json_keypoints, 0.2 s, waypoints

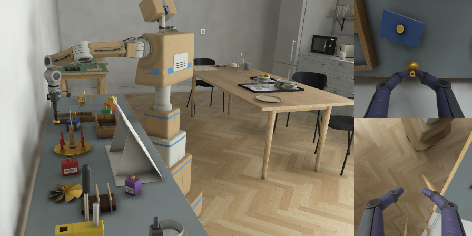R 366 -369 151, 0 0 -100, 50 87 0, 39, tips 0 -28 146, 0 28 146. L 366 567 87, 1 0 -100, -75 67 0, 8, tips 0 12 146, 0 -13 146. Base. Camera -994 1771 653, 43 -85 -31, -89 -46 3
{"right": {"points": [365.8, -368.4, 270.7, 351.3, -394.4, 150.7, 380.9, -342.9, 150.7], "thumb": [0.0, -28.4, 146.0], "index": [0.0, 27.6, 146.2]}, "left": {"points": [364.8, 566.6, 207.1, 355.2, 576.5, 87.1, 376.3, 557.6, 87.2], "thumb": [0.0, 11.5, 145.9], "index": [0.0, -13.4, 146.4]}, "base": [0.0, 0.0, 0.000]}

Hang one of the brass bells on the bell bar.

{"right": {"points": [366.0, -368.5, 270.7, 351.3, -394.4, 150.7, 381.1, -342.9, 150.7], "thumb": [0.0, -28.1, 146.2], "index": [0.0, 27.7, 146.2]}, "left": {"points": [383.0, 537.2, 243.4, 373.8, 541.8, 123.5, 391.3, 532.2, 123.4], "thumb": [0.0, 4.4, 142.8], "index": [0.0, -1.9, 142.1]}, "base": [0.1, 0.0, 0.000]}
